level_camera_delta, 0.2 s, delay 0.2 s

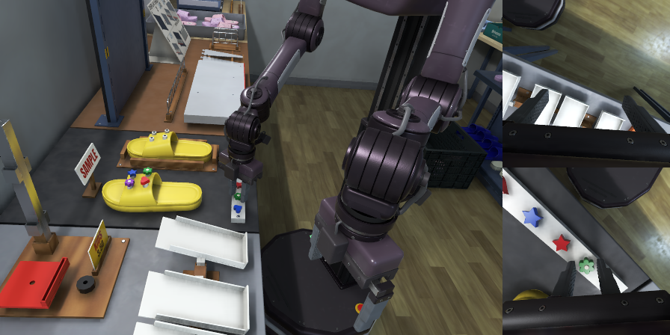R 15 620 726, 0 100 0, 79 0 -62, 31. L 157 413 303, 0 100 0, 37 0 -93, 110. Base. Camera 650, 5 59 81, 100 -8 0

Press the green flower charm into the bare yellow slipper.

R500500500500500500469 L500500500500500500500 B500500500
